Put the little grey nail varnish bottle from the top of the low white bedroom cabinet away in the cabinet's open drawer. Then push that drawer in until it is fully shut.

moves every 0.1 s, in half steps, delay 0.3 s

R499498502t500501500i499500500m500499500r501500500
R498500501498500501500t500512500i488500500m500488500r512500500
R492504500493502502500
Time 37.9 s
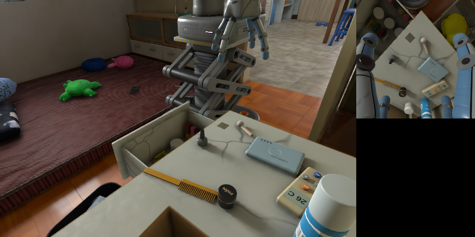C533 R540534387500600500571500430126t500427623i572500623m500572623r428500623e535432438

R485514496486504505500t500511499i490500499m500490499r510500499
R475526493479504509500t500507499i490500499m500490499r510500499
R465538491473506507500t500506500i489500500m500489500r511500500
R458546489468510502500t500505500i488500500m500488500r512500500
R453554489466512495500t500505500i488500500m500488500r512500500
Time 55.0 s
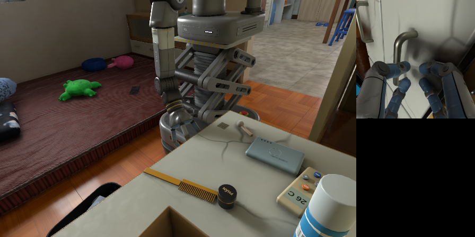C533 R507608380532571437498434425022t500480623i516500622m500516622r480500623e495501427

R498490499i513500504
R491482510i514500505m500510504
R478468527i513500504m500509503
R465456544t500494500i515500502m500508500r494500500
R452446555t500482500i514500498m500514498r482500500
R448442561t500471500i521500497m500524498r471500500
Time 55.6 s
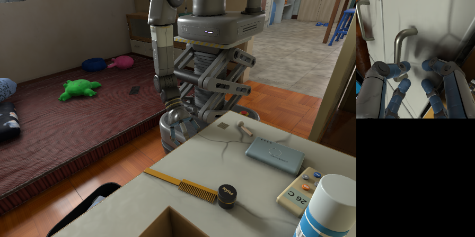C533 R505605383532571437499434425031t500480623i527500626m500525625r480500623e492497428

R451444559t500464500i528500497m500532499r463500500
R459452551t500463499i534500498m500537499r461500499
R469464537t500476500r472500499
R481476526
R491488512t500496499
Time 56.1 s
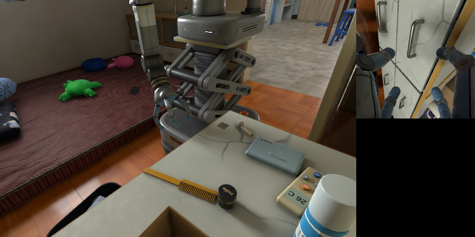C533 R492591397532571437498434425103t500441624i558500624m500557625r443500624e479483438

Ri501500500
hold
Rt500499500
hold
hold
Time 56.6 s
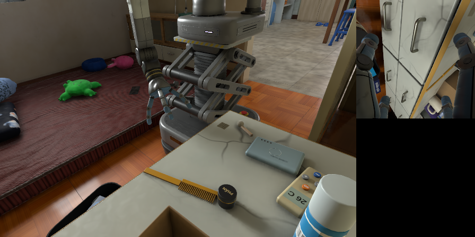C533 R489588401532571437499434425126t500428623i573500623m500572623r427500623e477480442

hold
hold
hold
hold
hold
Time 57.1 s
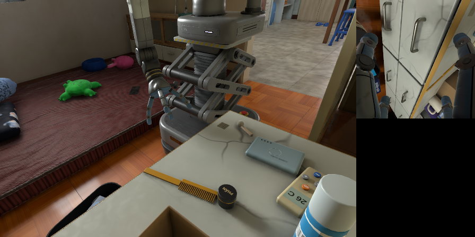C533 R489588401532571437499434425126t500427623i573500623m500573623r427500623e477480441

hold
hold
hold
hold
hold
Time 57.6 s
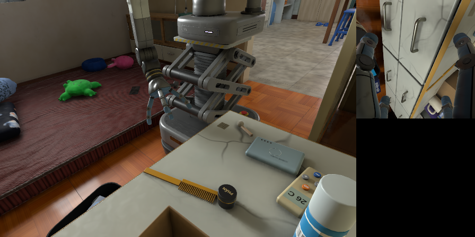C533 R489588401532571437499434425126t500427623i573500623m500573623r427500623e477480441

done
